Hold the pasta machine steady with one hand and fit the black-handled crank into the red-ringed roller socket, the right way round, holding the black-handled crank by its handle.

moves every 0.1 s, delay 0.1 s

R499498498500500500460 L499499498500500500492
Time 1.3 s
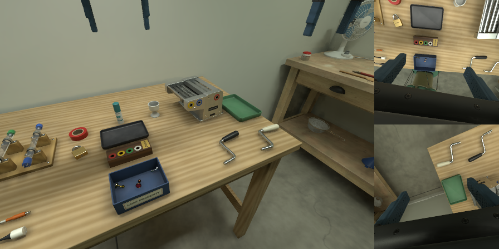C536 R595526385500600500405500469110e675507294 L461522371500600500595500532110e362486294

R495499501500502500460
R488501505499504500460
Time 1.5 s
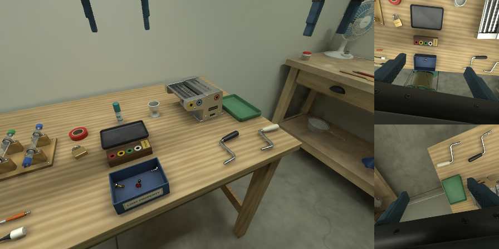C536 R595526385500600500405500469104e675507294 L461522371500600500595500532110e362486294

R487501505498504501467 Le502508509
R492499502 Le500517515
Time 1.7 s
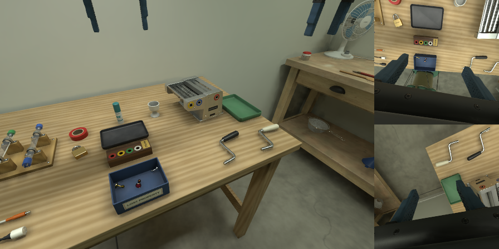C536 R592527386500600499404499472061e673504295 L461522371500600500595500532102e362486294

Le499525520
Le499527521
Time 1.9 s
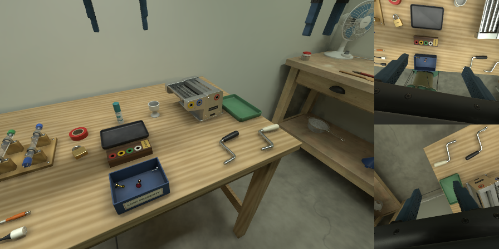C536 R591527387499600498404498473060e672502295 L461522371500600500595500532102e362489296

Le500527520
Le501527520
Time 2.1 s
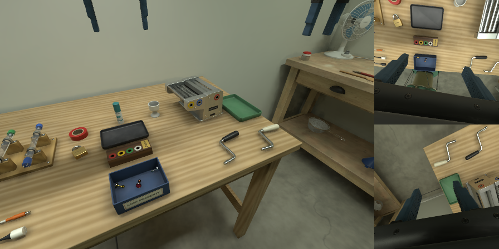C536 R591527387499600498404498473060e672502295 L461522371500600500595500532102e361494299

R498499498 Le502526520
R486501505499504500500 L503503499501497501500e505511513
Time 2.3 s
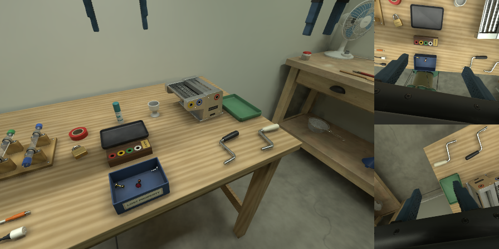C536 R591527387499600498404498473060e672502295 L461521371500600500595500532102e360499302

R471504514497509501500 L508509499501494502500e509499507
R459506521495513502500 L514517500501490503500e514495508
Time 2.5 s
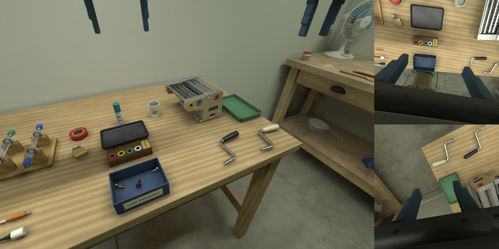C536 R587528389499600497403498476060e671500296 L462523371499600500594501534102e360502304

R453508524494515502500 L520524501501486503500e518497513
R450508526494516502500 L527531502502482505500
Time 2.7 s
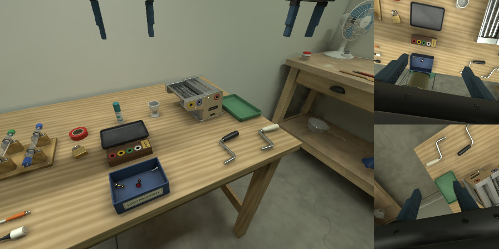C536 R579529393497600493401496486060e664492300 L466527371497600500591503541102e362500305

R450509527494517503500 L531535502503479506500
R450509526494517504500 L535539502503477507500
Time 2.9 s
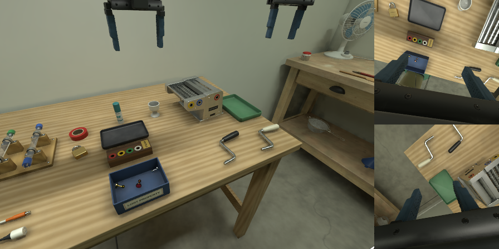C536 R569531399495599488400495498060e655484306 L472534372493600501584506553102e367499307

R449510525494517504500 L536540501503476507500e538495523
R449512524494516503500 L536540501504476507500
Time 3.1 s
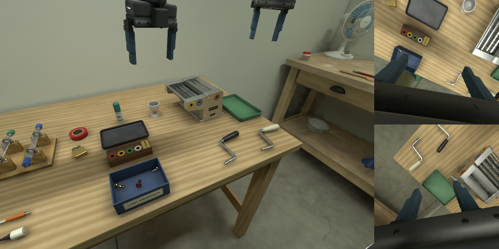C536 R558534404491598484401493510060e647478313 L479543372487599501574509567102e373498311

R448514524494517503500e456493543 L536540501504475507500
R448516524494517503500e463507546 L538540501503475506500
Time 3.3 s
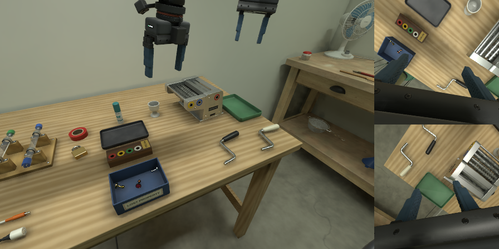C536 R548536409488597481403492522060e638475319 L486551373481598501560510579102e381496315

R449519523494517503500e468516547 L539539502503475507500
R450521522494517503500e471522547 L540537503503475507500
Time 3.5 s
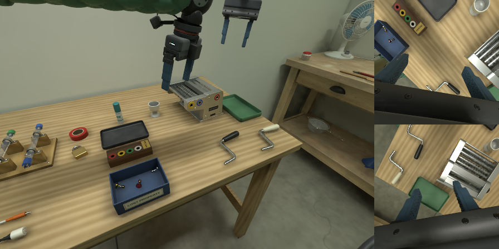C536 R538540415484596478406492534060e630474327 L495560374477597499544512589102e391495320

R451522520494517503500e474527547 L542534502504474507500
R450524519494517504500e472526544 L543532502504474507500
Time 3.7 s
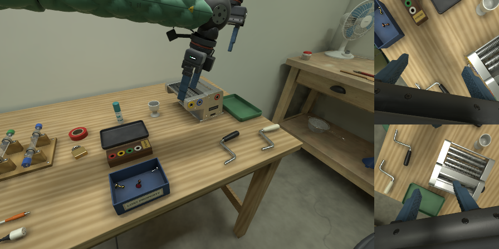C537 R527545419480595476411492545060e625478335 L503568374472596496527512596102e401495324

R451526518494517504500e471525540 L544531502504474507500
R451527517494517503500e471527539 L544530502504474507500
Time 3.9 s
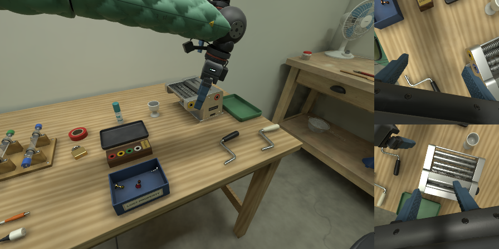C537 R517551423474593474417493556060e619482343 L512575375467594492507510599102e413496328

R452528516494517503500e469525536 L545528502503474507500
R453529516494516503500e466520531 L545527503503475507500
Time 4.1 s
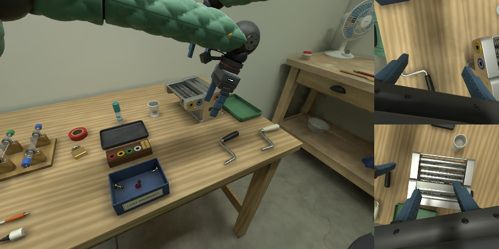C537 R507557426470592473425495566060e614487350 L521581376464593488488508599102e426497332

R453528517495516503500 L544527502503476507500
R457526515495515503500 L538523501504479506500
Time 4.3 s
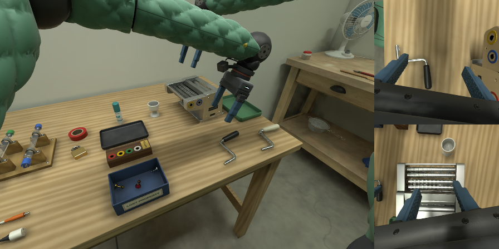C537 R498563430466590473432497574060e607489355 L531587377462591483470505595102e439500334

R461523513496514503500 L533519500503482505500
R470517510497511502500 L524513500502487503500
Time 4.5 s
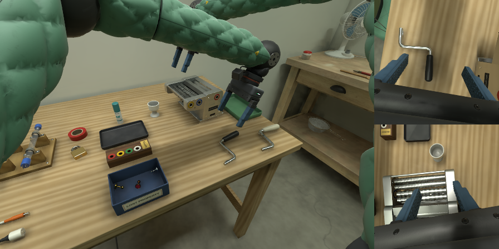C537 R489569433461588473441499580060e600491359 L539592377460589479455501590102e449504336

R479510507498507501500 L515509500502491502500
R488504504499504501500 L507504499
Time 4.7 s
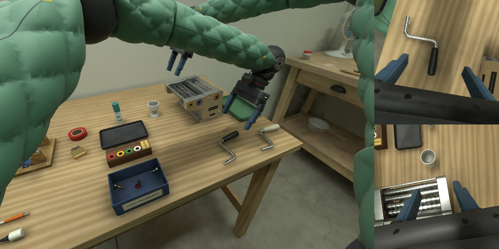C537 R483573435459587474446500584060e595493362 L543595378460589476448500585102e456507336

R495500501
L500498499
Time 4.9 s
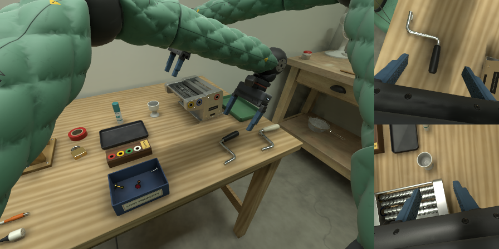C537 R482573436457587474448500586060e593494363 L545596378460589476446498584102e458508336

hold
hold
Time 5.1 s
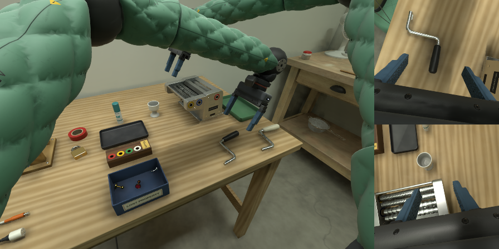C537 R482573436457587474448500586060e593494364 L545596378460589476446498584102e458508337

hold
R499498498
R498497497 L498497498
hold
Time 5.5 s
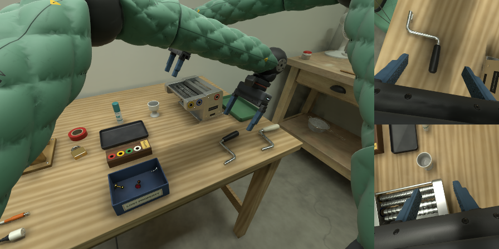C537 R482573436457587474448500586060e593494363 L545596378460589476446498584102e458508337

hold
hold
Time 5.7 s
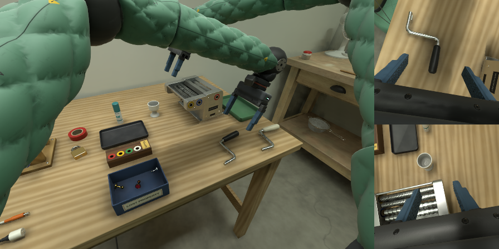C537 R481573436457587474448500586060e593494363 L544595378460589476446498584102e458507337

R501506499500500500482 L498506498499499500473
R501515500 L497514497499499500460
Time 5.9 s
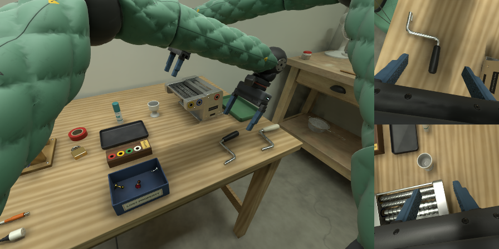C537 R481573436457587474448500586060e593494363 L544595378460589476446498584102e458507337

R501522500 L495524496e502518507
R500522500 L493529495500500499475e500518507
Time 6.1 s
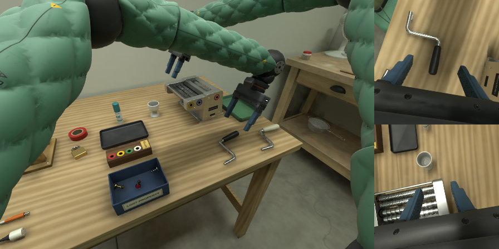C537 R482576436457587474448500586042e593495364 L544598378461588475445499584074e458509338

R500517499 L493528495
R499511498 L494521496500500500487
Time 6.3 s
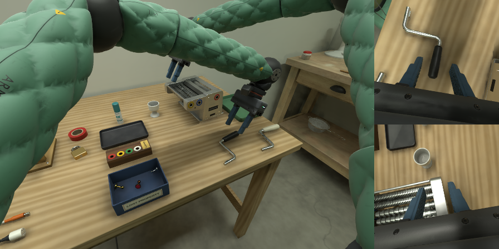C537 R482581436457587474448500586042e593497365 L543605377461589475445500584049e457511338

R499504498 L496515496500500500500
L498510497
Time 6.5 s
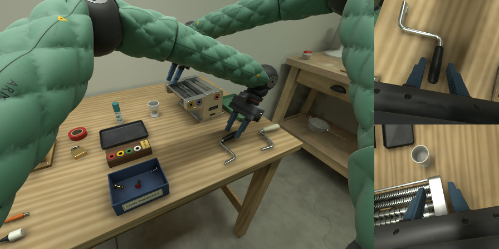C537 R482584436457587474448500586042e593498366 L542610376461589475445500584036e456513339

L498505498
hold
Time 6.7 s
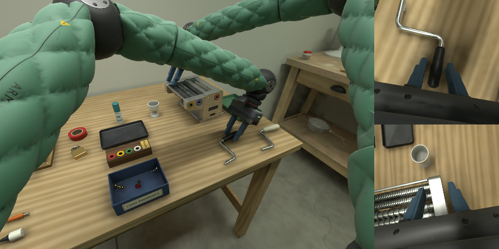C537 R482585436457587474448500586042e593499366 L541612376461589475445500584036e456515340

hold
R500499498500500500460 L500498499500500500464
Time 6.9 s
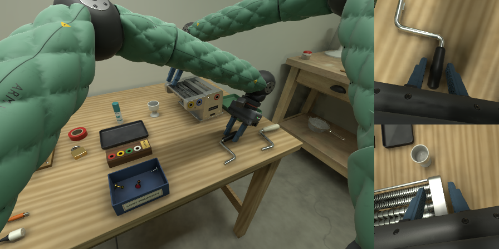C537 R482585436457587474448500586042e593499366 L541613376461589475445500584036e456515340

R500498498500500500460
R500498499500500500460
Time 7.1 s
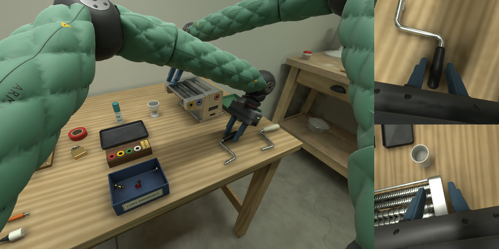C537 R482585436457587474448500586042e593499366 L541613376461589475445500584036e456515340

R499498499500500500464
hold
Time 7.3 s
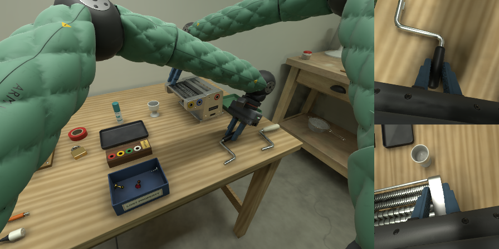C537 R482585436457587474448500586024e593499366 L541613376461588475445500584022e456515340

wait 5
L499490499501501500500
L500480499502501499500
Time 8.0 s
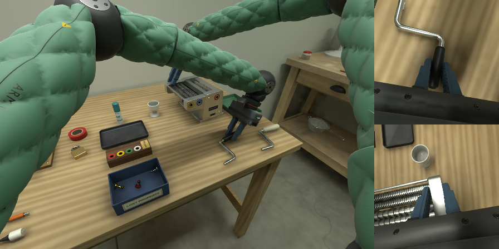C537 R482585436457586474448500586024e593499366 L541613376461588475445500584021e456515340

L500468500503503499500
L501461501504506499500
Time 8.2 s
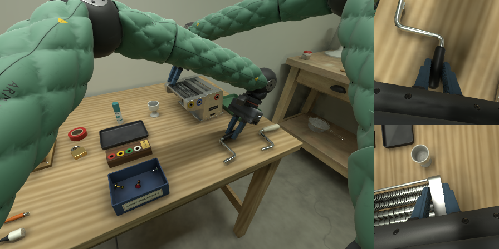C537 R482585436457586474448500586024e593499366 L541610376461589476446499584021e455513339

L502464502507510499500
L504472502510514498500
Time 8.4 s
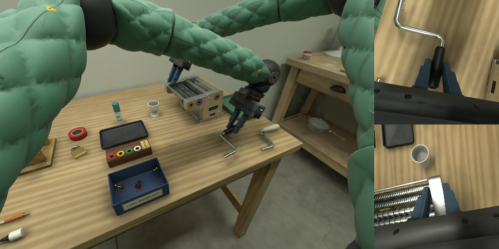C537 R482585436457586474448500586024e593499366 L541602376461590480449497586021e454508337

L504481502512515498500e503482491
L505484503512516498500e502483491
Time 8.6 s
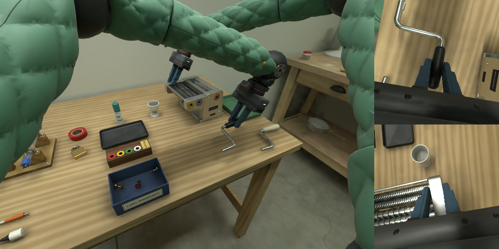C537 R482585436457586474448500586024e593499366 L542597377461591490458491590021e454503335

L504487503512516498500e501486493
L504487503511515498500
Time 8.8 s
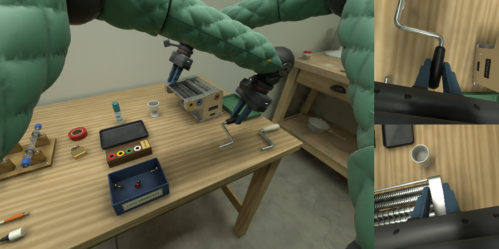C537 R482585436457586474448500586024e593499366 L543594378462592503468483593021e454498332

L505486503511515497500
L506486503512515497500
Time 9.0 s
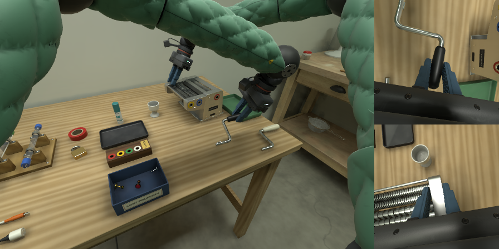C537 R482585436457586474448500586024e593499366 L544591379464592515479476595021e453494330

L506486502512515497500
L506487502512516498500
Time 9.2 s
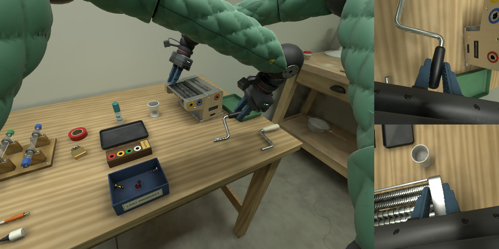C537 R482585436457586474448500586024e593499366 L546589380468591527488468594021e452490328

L506488502512516498500
L506489502512516498500
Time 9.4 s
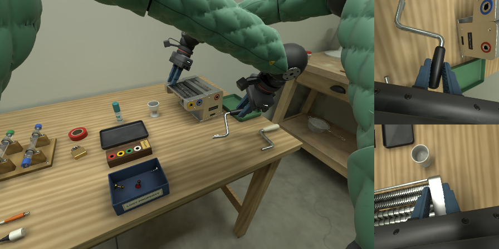C537 R482585436457586474448500586024e593499366 L547587381473589537498461592021e450487327

L506491501512515498500
L506492501512515497500
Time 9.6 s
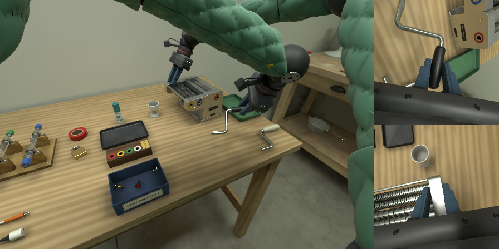C537 R482585437457586474448500586024e593499366 L548585381480585548508453588021e449484325

L506493501512516497500
L506493502512515498500
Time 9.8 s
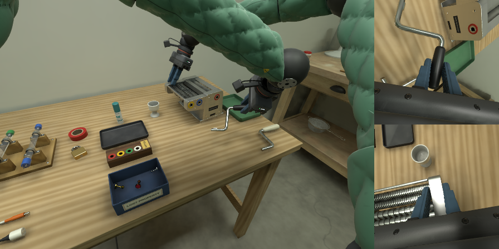C537 R482585437457586474448500586024e593499366 L550584382487581557516445582021e447482323

L507493501512516498500e495497498
L508493500511515498500
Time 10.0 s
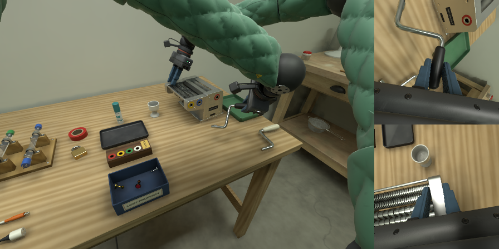C537 R482585437457586474448500586024e593499367 L551582383495576565524438574021e446480322

L507493500512516497500
L506494500512515497500
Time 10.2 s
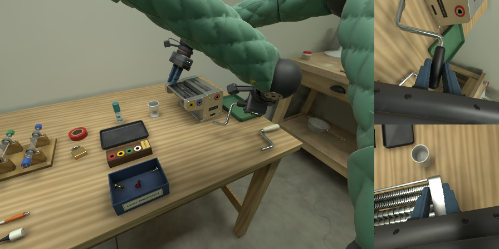C537 R482585437457586474448500586024e593499367 L553581383504570571531432566021e444479321

L506494499511514498500
L506494499509512498500
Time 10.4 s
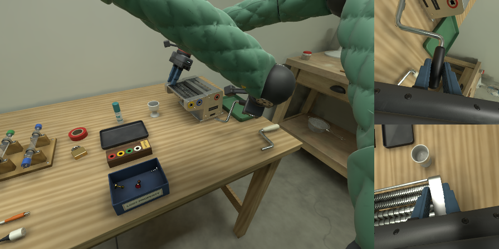C537 R482585437457586474448500586024e593499367 L554580384513564576536426556021e442479321

L504495499507509499500
L502496499505506499500e495507505
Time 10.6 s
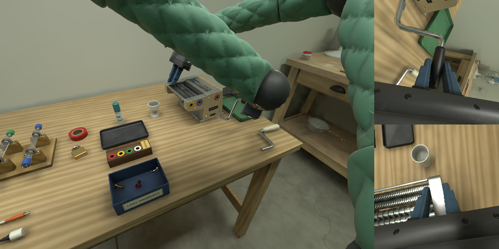C537 R482585437457586474448500586024e593499367 L556580384521558579540422548021e440479321

L501497499503503499500e499505503
hold
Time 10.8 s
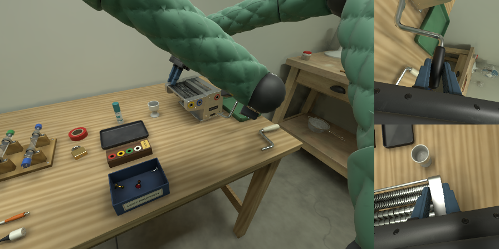C537 R482585437457586474448500586024e594499366 L557579384525555579542420543021e439480322

hold
hold
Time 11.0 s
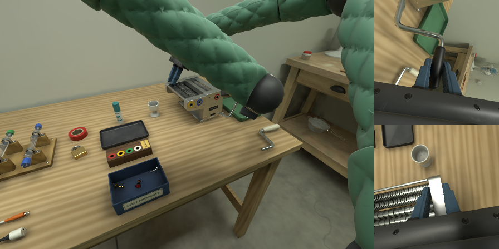C537 R482584437457586474448500586024e593499366 L557579384526554580542419542021e439479322

L500493503502503501500
L502488508503505502500
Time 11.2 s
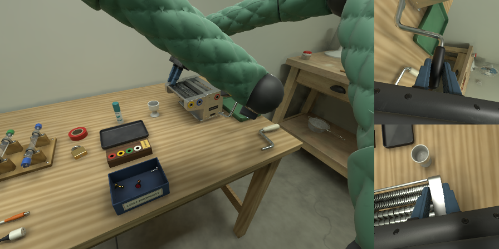C537 R482585437457586474448500586024e593499366 L557579384526554580542419541021e438479322

L503483513504507502500
L503481516504509503500
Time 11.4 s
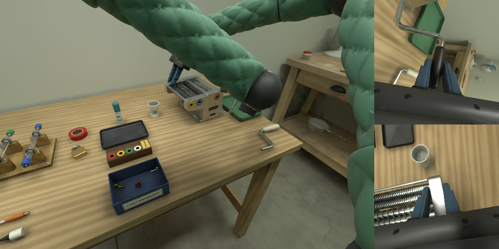C537 R482585437457586474448500586024e594499366 L558576386529553580545419537021e438479321

L500485516504507502500
L497489514503504501500e495503503
